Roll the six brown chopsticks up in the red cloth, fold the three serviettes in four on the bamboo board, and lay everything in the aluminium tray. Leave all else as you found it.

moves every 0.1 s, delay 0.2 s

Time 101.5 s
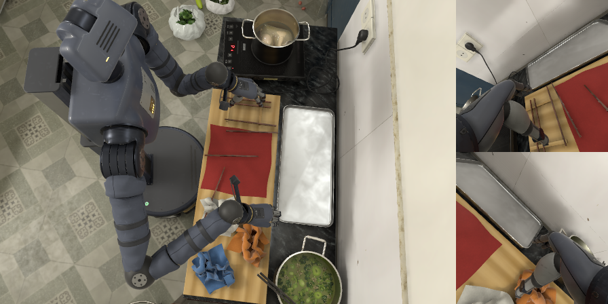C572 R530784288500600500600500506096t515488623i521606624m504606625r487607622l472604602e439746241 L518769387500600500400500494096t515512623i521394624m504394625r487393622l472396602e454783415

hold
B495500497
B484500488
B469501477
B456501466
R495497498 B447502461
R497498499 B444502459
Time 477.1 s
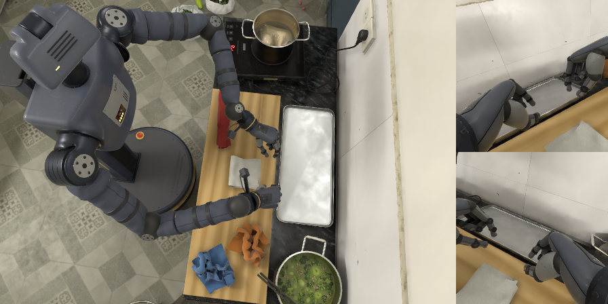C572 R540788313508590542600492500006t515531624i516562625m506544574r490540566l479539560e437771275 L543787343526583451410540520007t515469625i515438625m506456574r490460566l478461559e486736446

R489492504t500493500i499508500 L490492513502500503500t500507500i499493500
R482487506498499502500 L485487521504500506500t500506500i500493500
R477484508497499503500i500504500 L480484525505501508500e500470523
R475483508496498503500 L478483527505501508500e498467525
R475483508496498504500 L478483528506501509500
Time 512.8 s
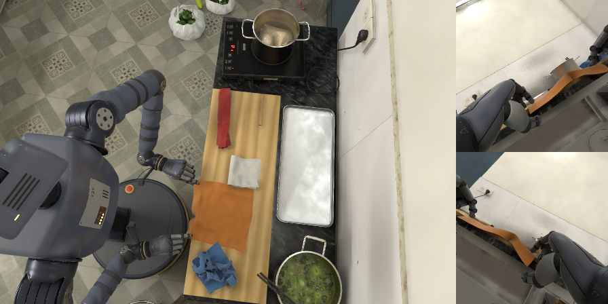C572 R462814269582553523553415506029t515517624i515577625m506544574r490540566l479539560e378777190 L468813321577553464450585517017t515476625i515431625m507456574r490460566l478461559e433757402

R506500503 L504500501
R503500502
hold
hold
hold
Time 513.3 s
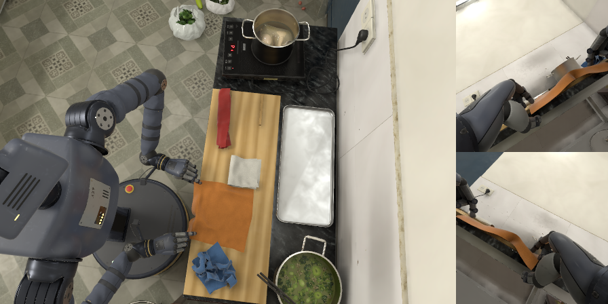C572 R466814271582553522553415506029t515517624i515577625m506544574r490540566l479539560e380779192 L471813322577553464450585517017t515476625i515431625m507456574r490460566l478461559e434756402

R498499500t501506500i500495500 L499499500t500494500i500505500
R497498500 L499498500
R497498500t500506500i500495500 L498497500t500494500
R497498500t500505500i500495500 L498497500t500495500i500505500
R497498500t500504500i500495500 L499497500t500495500
R497497500t500504500i500495500 L499497500t500495500i500505500
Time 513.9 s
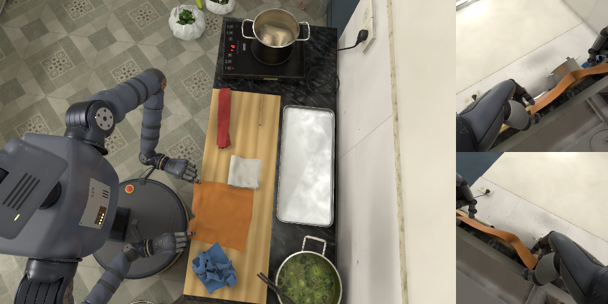C572 R465814271582553522553415506020t515523624i515572625m506544574r490540566l479539560e379779192 L470812322577553464450585517009t515470625i515436625m507456574r490460566l478461559e434756403

R497497500t500504500i500495500 L499497500t500495500i500505500
R497497500t500504500i500495500 L499497500t500495500i501505500
R497498500t500505500i500495500 L499497500t500495500i501505500
R497498500t500505500i500495500 L499498500t500494500i501505500
R497498500t499505500i500495500 L499499500t500494500i500505500
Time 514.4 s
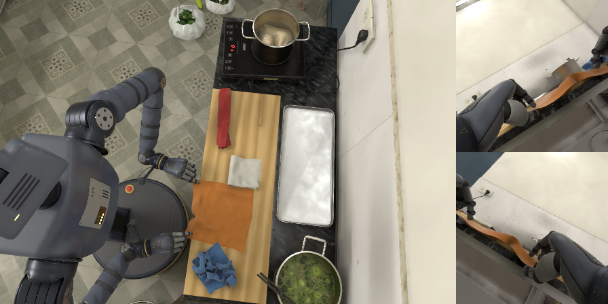C572 R463812271582553522553415506011t515529625i515565626m506544574r490540566l479539560e378778192 L469810322577553464450585517000t515462625i516443626m506456574r490460566l478461559e433755403

R497497500t500505500i501494500 Lt500494499i500506499
R497497500t500505500i501494500 Lt500494499i501507498
R497498500t500505500i501494500 Lt500495499i501505499
R497498500t500505500i501494500 Lt501492497i502509497m500500499r500500499l501500499
R497498500t500505500i501494500 Lt501489496i502512496m500500497r500500497l501500497
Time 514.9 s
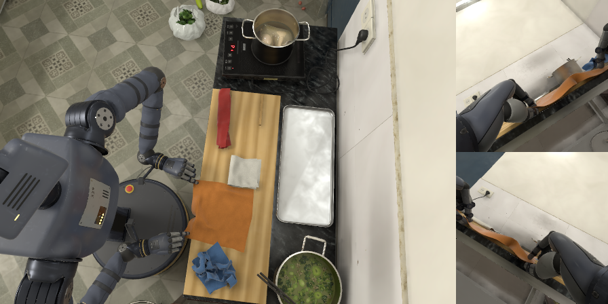C572 R462811271582553522553415506000t515536625i516556626m506544574r490540566l479539560e377777191 L469810322577553464450585517000t515459626i516446626m506456574r490460566l478461559e433755404

Rt500505500i501494499
Rt500507499i501494498 Lm500500497r500500497
Rt500508499 Lm500500497r500500497l501500498
Rt500506498i500494498 Lm500500497l501499498
Rt501510496i501489496m500500497r500500498l500500498 Lm500500497r500500497l500499498
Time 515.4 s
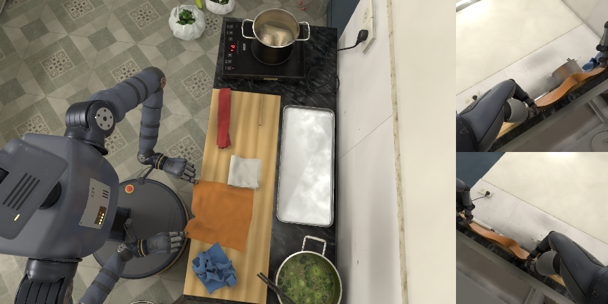C572 R461810271582553523553415506000t515540626i517554626m506544574r490540566l479539560e377777191 L469810322577553464450585517000t515459625i517447626m506456570r490460562l479461556e433755404

Rt501511496i501488496r500500497 Lm500500497r500500497l500500498
Ri502488496m500500497l501500497 Lm500500497l500500498
Rm500500497r500500497 Lm500500497r499499498l500499498
Rm500500497r500500497l501500498 Lm500500497
Rm500500497l500500498 Lm500499498r500499499l500499499
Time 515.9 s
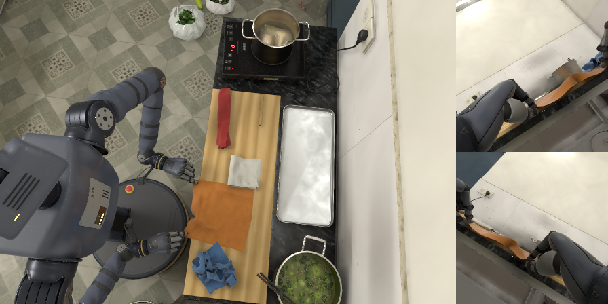C572 R461810271582553522553415506000t514539625i516552626m506544571r490540563l479539557e377777191 L469810322577553464450585517000t515459625i517447626m507456566r491460558l479460553e433755404

Rm500500497r500500497l500500498 Lm500499498r500499499l500499499
Rm500500497l500500498
Rm500500497r500500497l500501498 Lr500499499
R500499500m500500497r499501498l500501498 L500499500r500499499
R503496499500501502500m500501498l500501498 L502496500500500502500
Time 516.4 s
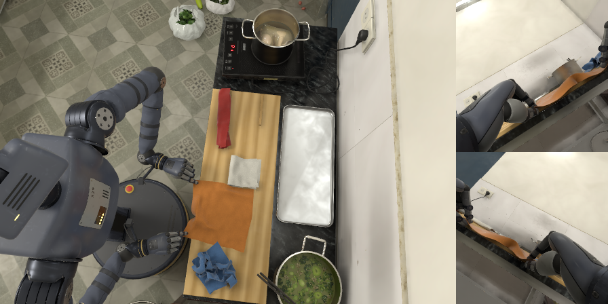C572 R461810271582553522553415506000t514539625i516552626m506544566r491540559l479540554e377777191 L469810322577553464450585517000t515459625i517447626m507455562r490458557l478458551e433755404

R505493499500501505500m500501498r499501499 L504493500501500505500
R508488499499501509500r500501499l500501499 L506488500501500509500
R511484498499501512500r500501499l500501499 L508484500502500511500e505479512
R512482499499501512500r500501499 L508482499502500512500
R512481499499501512500r500501499 L509482499502500513500
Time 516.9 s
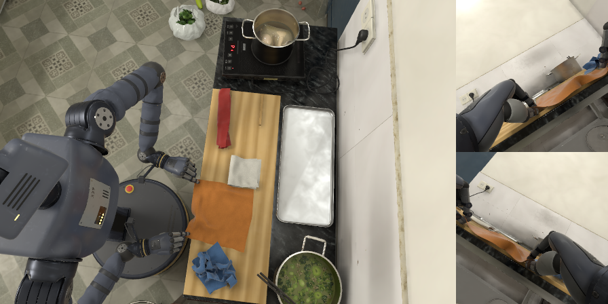C572 R463808271578559521559419505000t514539625i516552626m506545563r490541557l478541552e375776190 L471807322573559465443581518000t515459625i516447626m507455562r490458556l478458551e434751406

R512481499499502513500r500502499 L509482499502500513500
R512481498499502513500 L510482499502500512500
R512482498500501512500 L510482499502500512500
R513482498500501512500 L512482499502500512500
R513482499500501513500 L512482499502499512500
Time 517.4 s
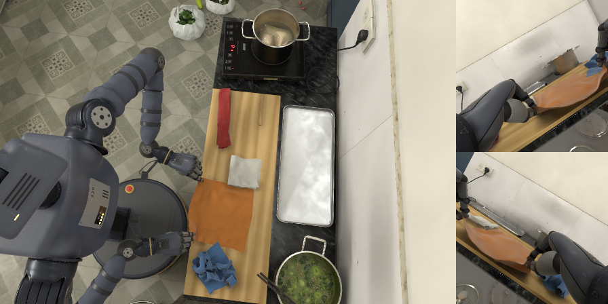C572 R470797270561577518578437505000t514540625i516553626m506545563r490543556l478542551e375777192 L475798321555577468425563521000t515458625i516447626m507455562r490458556l478458551e435739413

R512482499500501513500 L512482499501499511500
R512483499501501513500 L512482499501499511500
R512483499501501513500 L513482499501499512500
R512483499500501513500 L513482499502499512500
R512482499500502513500 L512482499502499512500
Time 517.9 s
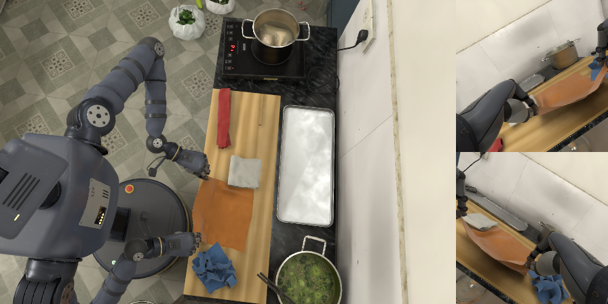C572 R476788269542589518590457502000t514540625i516553626m506545563r490543556l478542551e389781194 L481788321538588471413544521000t515458625i516447626m507455562r490458556l478458551e436729416

R513482498500502513500e540503516 L512482499501499512500
R513481498501501513500e542500516 L513482499501499512500e511482499
R513478498501501513500e542498518 L513479499502499512500
R513475498502502513500 L513475499502498512500
R514472497502503512500 L513473499501497513500
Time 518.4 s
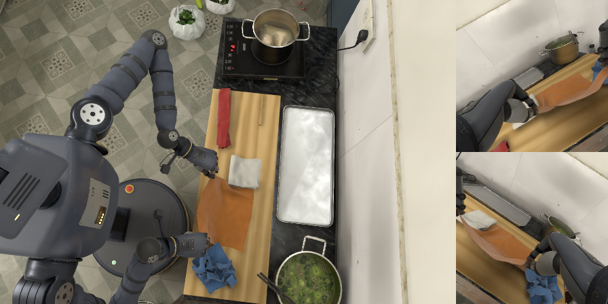C572 R482779268520596518598480500000t514540625i516553626m506545563r490543556l478542551e409783202 L488779320518595474405523520000t515458625i516447626m507455562r490458556l478458551e440721416

R514471497503503512500t502512496e546486516 L513471499501497513500
R514470497503502512500e549477505 L513470498502498513500
R513469497503502512500e550468495 L513470497502498512500
R511469497502503512500e552452475 L513470498501498511500
R508469497500504511500e551438462 L513469498500500509500
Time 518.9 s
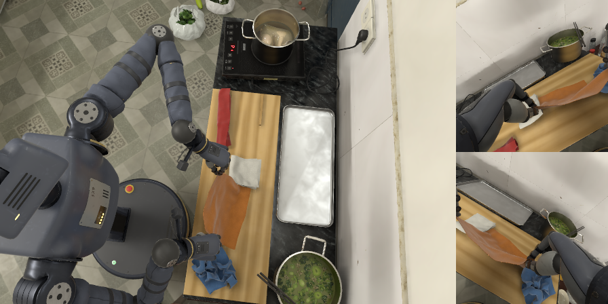C572 R488763267498597522600503495000t514540625i516553626m506545563r490543556l478542551e433776210 L494763320497597477401500517000t515458625i516447626m507455562r490458556l478458551e447712414

R503469498497506510500e545429463 L512469498498503506500
R499469499496507509500e537426472 L511469498498505504500
R496472500496508508500e528432480 L511472498498506503500
R494477500496508507500e520441489 L511477496498507502500
R493485500497509506500e512458494 L511485494498509500500
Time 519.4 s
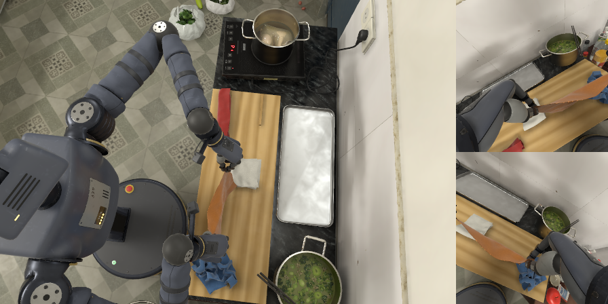C572 R490748266484597520597519486000t514540625i516553626m506545563r490543556l478542551e458744195 L500748319484596476403489519000t515458625i516447626m507455562r490458556l478458551e452704411

R491492500499509505500e506472497 L511492493499511499500
R490498502500509505500e504480498 L511498492500512499500
R490499502500509504500e503483498 L511499491501513498500
R489499502500509504500e503485500 L510499491500513498500
R489500502500510504500e503487501 L510499491500512498500
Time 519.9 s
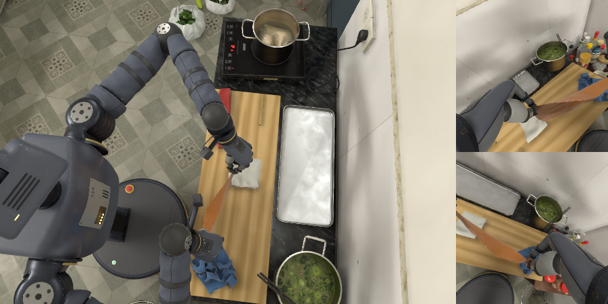C572 R485741266476595520590529468000t514540625i516553626m506545563r490543556l478542551e464722192 L506741315479595478409489539000t515458625i516447626m507455562r490458556l478458551e456702407

R489500502501510504500e502488502 L510500491501512498500
R490499502501509504500e501489499 L510500490501513498500
R491500502501509504500e501486499 L508500488500513499500
R491500502501509504500e501485499 L507500486500512499500
R491500502501509504500e500484497 L507500485500512498500
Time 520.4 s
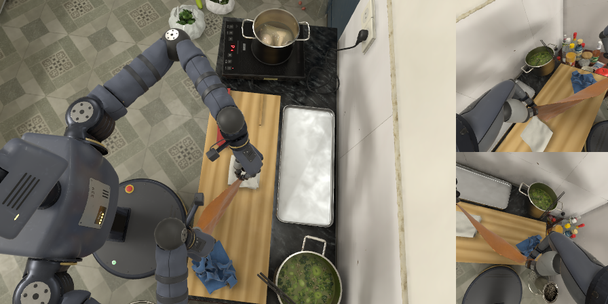C572 R479741268474593526581536453000t514540625i516553626m506545563r490543556l478542551e465715192 L512741310477596485421491560000t514458625i516447626m507455562r490458556l478458551e462703402

R492500502501509503500e500484499 L507500484499512498500
R492501502501509503500e500485498 L506500483499512498500
R492501502502510504500 L506501483500513498500
R492500502502510504500e498483497 L506500483500513498500
R492500502502509504500e497478496 L506501483500512499500
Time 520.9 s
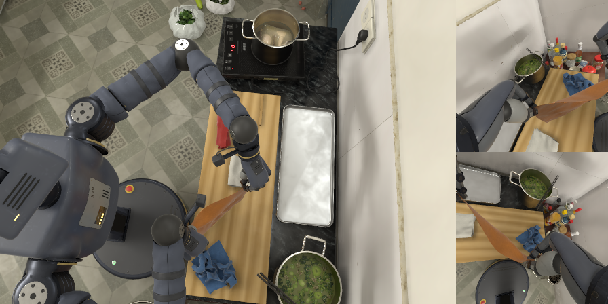C572 R475741269473591532569541440000t514540625i516553626m506545563r490543556l478542551e466707191 L515741302477597489436493577000t514458625i516447626m507455562r490458556l478458551e469704395

R492500501501509503500e497479498 L506500484500512498500
R492500501502509503500e496482498 L505500484500513498500
R493501501502509504500e496483497 L504500482499513498500
R495501501502509504500e496484497 L503500480499512498500
R496501501502509503500e497491496 L502501479499512499500
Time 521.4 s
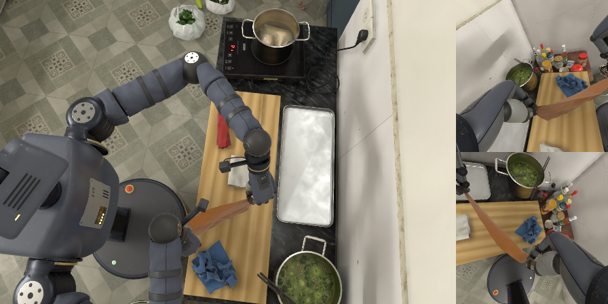C572 R470742270474588540554548431000t514540625i516553626m506545563r490543556l478542551e464697190 L519741293478597495457495590000t514458625i516447626m507455562r490458556l478458551e476706385

R496501500503510502500 L501502478499512499500
R496501500503510503500 L501501477499513498500
R496502500503509503500 L500501477499513498500
R497502500503509502500 L500501477499512499500
R497502500503509502500 L500501477499512499500
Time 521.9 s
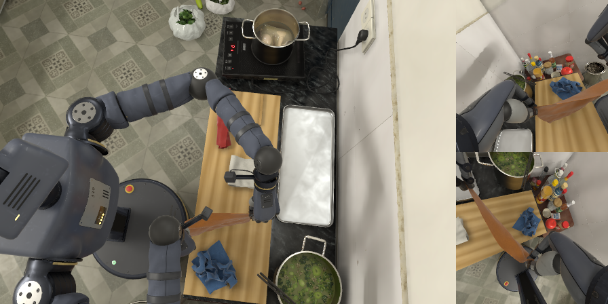C572 R468742271477584549538554425000t514540625i516553626m506545563r490543556l478542551e463694188 L520742281480598498479498598000t513457625i516447626m507455562r490458556l478458551e482707372

R496501500503509503500 L500501477499513498500
R496501500503509503500 L500501478499512498500
R497501500502507502500 L500501482499510499500
R498501500501505502500 L499500486499507499500e503496484
R498500501501503501500 L499500493500504499500e501495492
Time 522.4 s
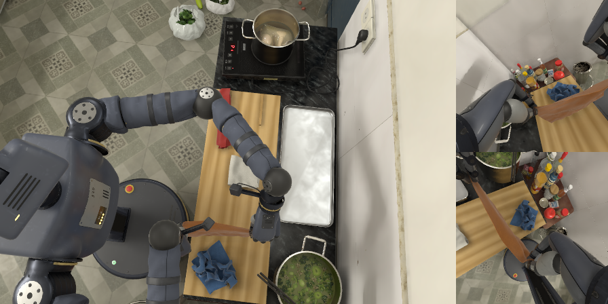C572 R467743271483581557523559423000t514540625i516553626m506545563r490543556l478542551e462696186 L520743269482598501502500600000t513457625i516447626m507455562r490458556l478458551e487709358

R499500501 Le500498498
hold
hold
hold
hold
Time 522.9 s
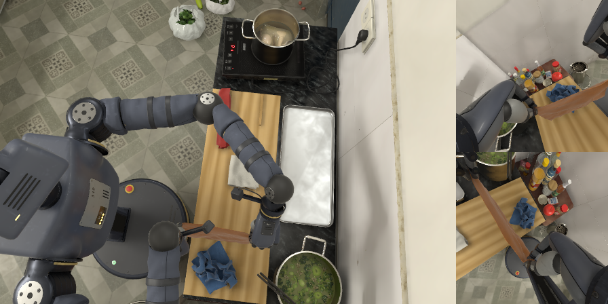C572 R466743271484580558519560423000t514540625i516553626m506545563r490543556l478542551e461696185 L520743267483599501507500600000t513457625i517447626m507455562r490458556l478458551e487708353

hold
L500500500
hold
hold
hold
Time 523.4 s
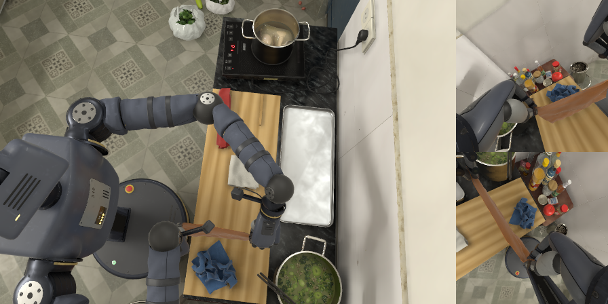C572 R466743271484580558519560423000t514540625i516553626m506545563r490543556l478542551e461696185 L520743267483599501507500600000t513457625i517447626m507455562r490458556l478458551e487708353

hold
hold
hold
hold
hold
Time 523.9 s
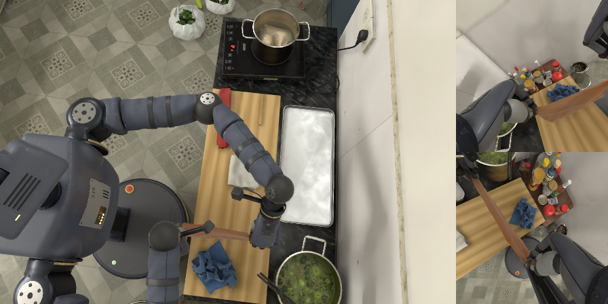C572 R466743271484580558519560423000t514540625i516553626m506545563r490543556l478542551e461696185 L520743267483599501507500600000t513457625i517447626m507455562r490458556l478458551e487708353

hold
hold
hold
hold
hold
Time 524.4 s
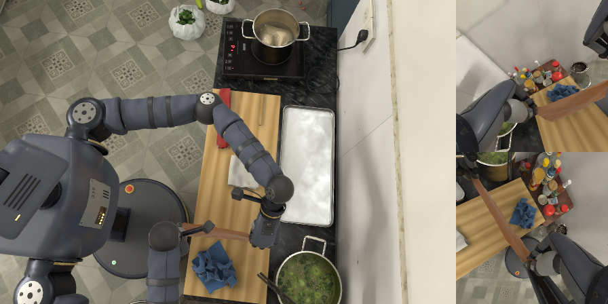C572 R466743271484580558519560423000t514540625i516553626m506545563r490543556l478542551e461696185 L520743267483599501507500600000t513457625i517447626m507455562r490458556l478458551e487708353

hold
R500503501500499500500 L501503501
R500506502500498500500 L502506502
R500510504500497500500 L504510504
R501513506500496500500 L504513505
R501513508500495500500 L504513508
R501511510500496500500 L503511510
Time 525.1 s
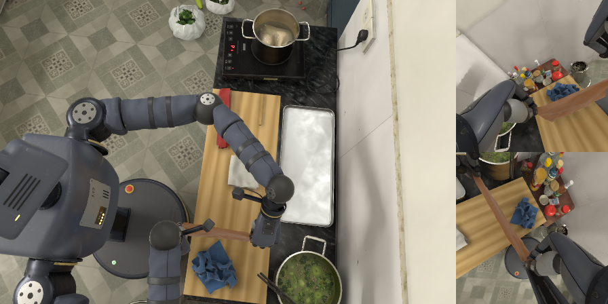C572 R466745272483580558521560423000t514540625i516553626m506545563r490543556l478542551e462698186 L520745267483599501507500600000t513457625i517447626m507455562r490458556l478458551e487709353

R501509512500497500500 L502509511
R501508513500497500500 L502508512
R501508514500497500500 L502508514
R501509514500497500500 L502508514
R501509514500497500500 L501508514
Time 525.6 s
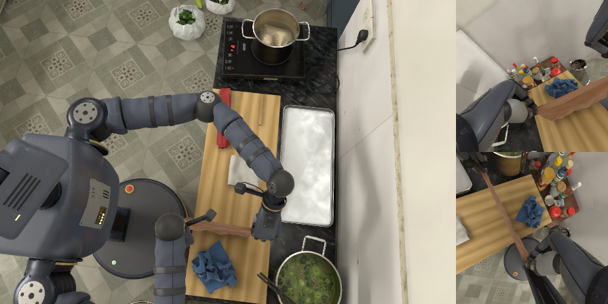C572 R467751277478580556526560425000t514540625i516553626m506545563r490543556l478542551e465701191 L522751272483599501507500600000t513457625i517447626m507455562r490458556l478458551e486713357

R501509514500497500500 L501508513
R501509513500498500500 L502509513
R501509513500498500500 L502509513
R501509513500497500500 L501509513
R501509513500497500500 L501509513
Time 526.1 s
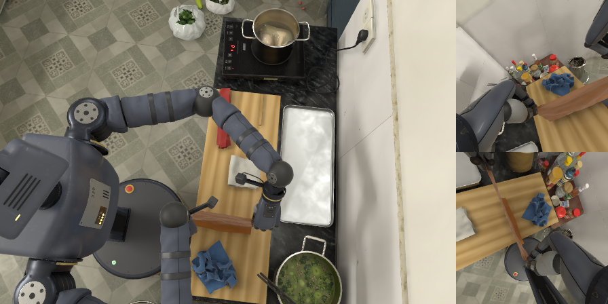C572 R468756285475580555531560426000t514540625i516553626m506545563r490543556l478542551e469704199 L523756280483599501507500600000t513457625i517447626m507455562r490458556l478458551e485716363

R501509513500498500500 L502510513e497503508
R501510513500498500500 L502510513e497500509
R501511512500498500500 L501510512e497503508
R501511512501498500500 L501510511e497505507
R501510512501498500500 L502511512
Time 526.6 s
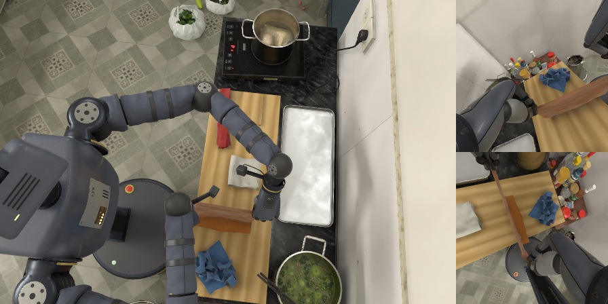C572 R468761292472580553534560428000t514540625i516553626m506545563r490543556l478542551e472706206 L524761287483599501507500600000t513457625i517447626m507455562r490458556l478458551e483718368

R501511512500498500500 L502511512
R501511512500498500500 L501511512
R501511512500498500500 L501510512
R501511512500498500500 L501511511
R501511512 L502511511
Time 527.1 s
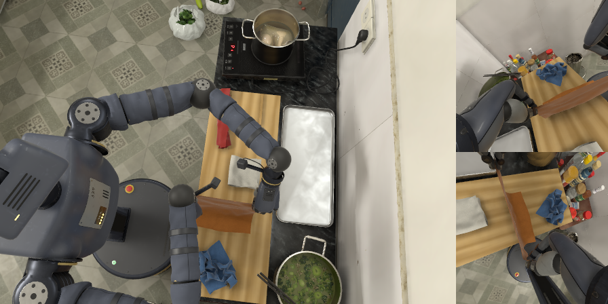C572 R469768299470580553537560429000t514540625i516553626m506545563r490543556l478542551e474710212 L524767294483599501507500600000t513457625i517447626m507455562r490458556l478458551e481721372

R501511511500498500500 L502511511
R501512511 L501511511
R500512511500499499500 L501511511
R500511511500499499500 L501511511
R500511511500498500500 L501512511
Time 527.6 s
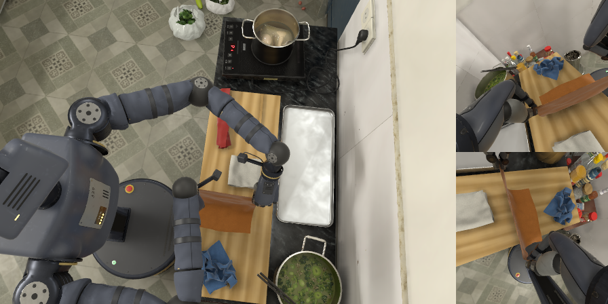C572 R470774305468580551539560430000t514540625i516553626m506545563r490543556l478542551e475714219 L525773300483599501507500600000t513457625i517447626m507455562r490458556l478458551e479724375

R501512511 L502512511
R501512511500498500500 L502511511
R501511511 L501511510
R500509509501499500500e500503509 L501509508
R500507506 L501506506
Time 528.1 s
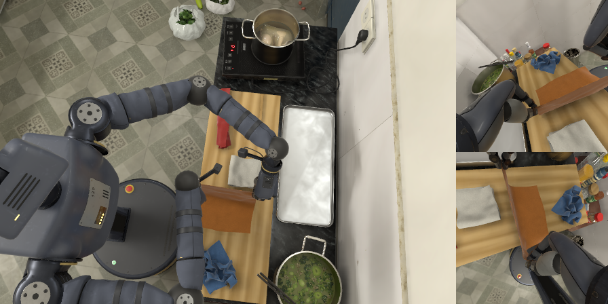C572 R471780311467580550541560431000t514540625i516553626m506545563r490543556l478542551e475717225 L526780306483599501507500600000t513457625i517447626m507455562r490458556l478458551e477727378

R500503503 L500503503
L500501501
hold
hold
hold
hold
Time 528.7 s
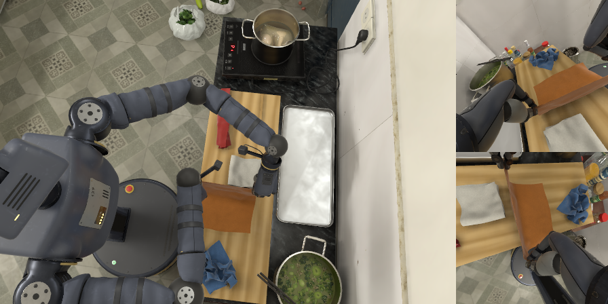C572 R471783314467580551542560432000t514540625i516553626m506545563r490543556l478542551e475719228 L526783309483599501507500600000t513457625i517447626m507455562r490458556l478458551e476728379

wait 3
R499501497 L500500497
R498502493500501500500 L499501493501500501500
R498502490500503500500 L499502489502500501500
R497502487500504500500 L499502485503500501500e506496489
R497503486500504500500 L499503484503500501500
R497504486500504500500 L499503485503500501500
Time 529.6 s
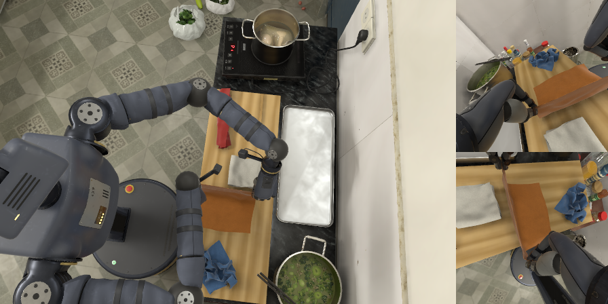C572 R471784311469580551540560431000t514540625i516553626m506545563r490543556l478542551e475719225 L525783305482598503507498600000t513457625i517447626m507455562r490458556l478458551e477728377

R497504487500503500500 L498504486503500502500
R497505487500503500500 L498504486503500502500
R498506487500503500500 L499506486503499501500
R498507487500503500500 L499507485503500501500
R498507487500503500500 L499507486504500502500
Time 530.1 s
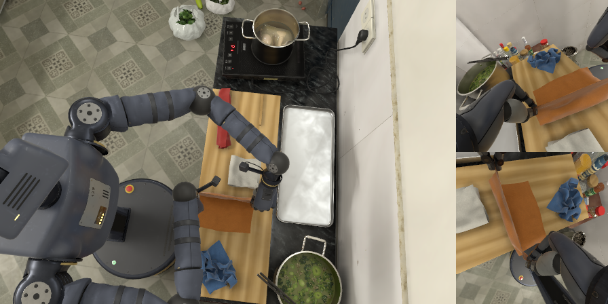C572 R469786304472580553536560429000t514540625i516553626m506545563r490543556l478542551e474720218 L524785299479597508507493600000t513457625i517447626m507455562r490458556l478458551e481728369

R497507487500503500500 L499507487504500502500
R497507487500503500500e497501489 L499506486503500501500
R498507488500503500500e497501490 L498507486503500501500
R498507488500503500500e497501490 L499508487504499502500
R497508488499503499500 L499509487505499502500
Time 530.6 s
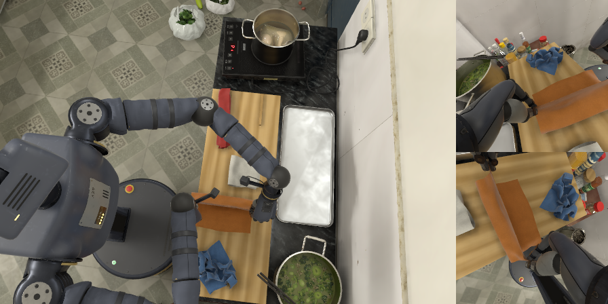C572 R468790296476580555532560427000t514540625i516553626m506545563r490543556l478542551e472722211 L524789290476596515507486599000t513457625i517447626m507455562r490458556l478458551e483729360

R498509489499503499500 L499509487505500502500
R498510490499502499500 L499509488504500502500
R497510490498503499500 L499510489504499502500
R497510491498503499500 L499511489505499501500
R498510491498503499500 L499511489505500501500
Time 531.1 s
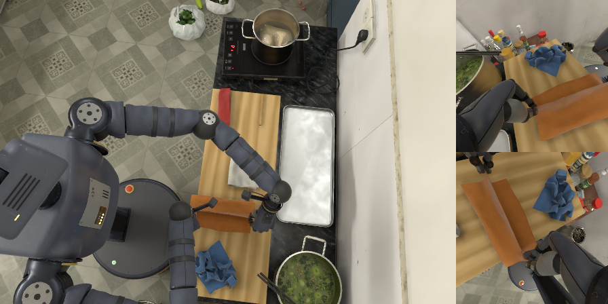C572 R468795290480581555529559424000t514540625i516553626m506545563r490543556l478542551e470723206 L523794284471593522507479597000t513457625i517447626m507455562r490458556l478458551e484730349

R498511491498502499500 L499511490504500502500
R498512492498502499500 L499512490504499502500
R498512493 L499512491504499502500
R499512493498501499500 L499512491504499502500
R499511493 L500512492504500502500
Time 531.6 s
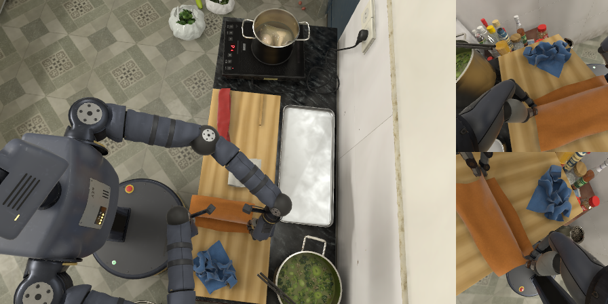C572 R467801286484583553526556421000t514540625i516553626m506545563r490543556l478542551e469726204 L522801279468590530507471595000t513457625i517447626m507455562r490458556l478458551e484732337

R499510495498500500500 L500510494503500501500
R499507497 L500507495
R500504499 L500504498501500500500
R500501500
hold
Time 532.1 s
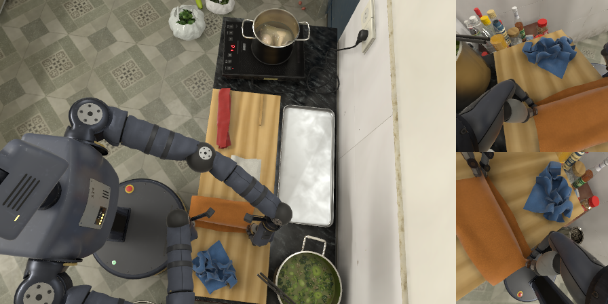C572 R466806283485585551526553420000t514540625i516553626m506545563r490543556l478542551e468729204 L522806275465587534507466594000t513457625i517447626m507455562r490458556l478458551e481733324

hold
hold
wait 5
R500500500499500499500t502510497i502491497m500500501r500499501 L500500500498500500500t502492497i501509497m500500501r500500501
R500499499499499499500t501502498i500498499m500499505r500498503l501498502 L500499499496500500500t502500499i500502499m500501505r500500503l501501503
Rt501494499i499507499m500499509r500497508l500499505 L500499499496500500500t502508500i499493500m500501506r500502508l501502507
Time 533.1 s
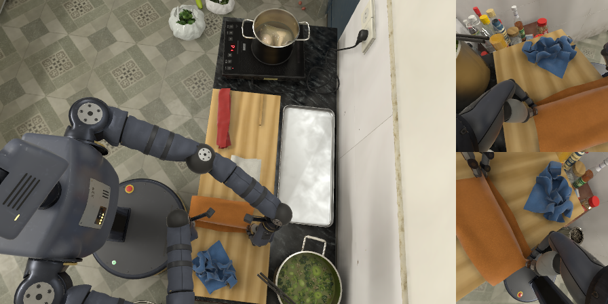C572 R466806283485585551526553419000t514540625i516553626m506545563r490543556l478542551e468729203 L522806275465587534507466594000t513457625i517447626m507455562r490458556l478458551e481733323

R500499499499499500500t501491500i499510500m500501508r500499505l500498505 L500500499496500501500t502511500i499489500m500502508l500502505
R500499499498499500500t501491500i499510499m500500503r500499503 L499500499495500501500t502510500i499490499m500501507r500501503
R501499499t500495500i499505500m500500502r500500502l500500502 L499499499495500500500t500506500i499495500m500500505r500500502l500500502
R501499499499499499500l501500502 L500499500495500500500t500502500r500500502
R501499499499498499500m500500502r500500502 L500500499495500501500
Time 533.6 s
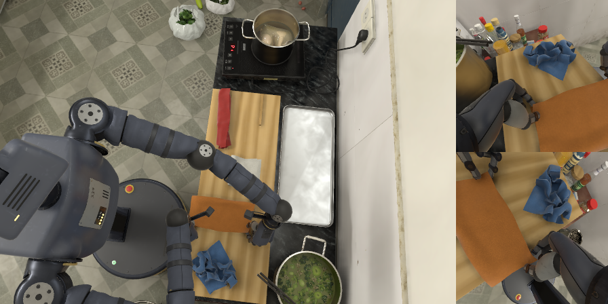C572 R467805282485586549528551419006t515532625i516561625m507545572r490541562l478539556e468728204 L522806275464589528507473596004t515467625i516439626m507457571r490460563l478460557e481735326

R500499497r500500502l500500502 L500500498496499501500i500501500r500500502l500500501
R500499496499498500500m500500502r500500502l500500502e501495499 L499500496496499500500t500499500
R501500494499497499500e501494497 L499500494495499500500
R501500493499496499500 L499500493493499500500
R501499491499496499500 L499500492492498500500e501502505
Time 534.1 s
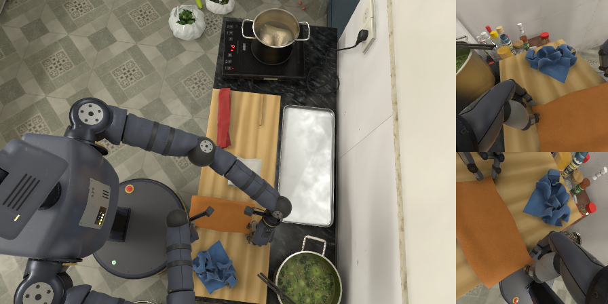C572 R467805281484587547531549419007t515531624i515563625m507544574r490540566l478539559e469727204 L522806273464591519506482598007t515469625i515438626m507457574r490460566l478460559e481736329

R501499491499496499500 L500500493492498501500e500501503
R501500492499497499500 L500499494494499500500e499503502
R501499495499497499500 L499499495496499500500
R500496496499495498500 L499495498497496500500
R499493496499492497500 L496490501498493500500
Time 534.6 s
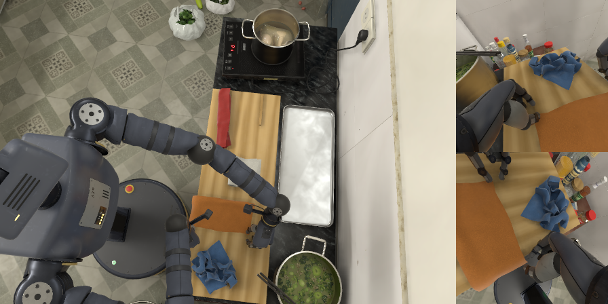C572 R467805276483588544538547420007t515531624i515563625m507544575r490540566l479539560e468725201 L521806269463593506504495600006t515469625i515438626m507457574r490460566l478460559e481738331

R498487495499489496500 L493483503498491500500
R498484493499486494500 L491479503498488500500
R498485493499484494500 L490480507498486500500
R498489494499483494500 L490483512498486500500e496494546
R499492495499484493500e500487496 L490488518499486499500e495491545
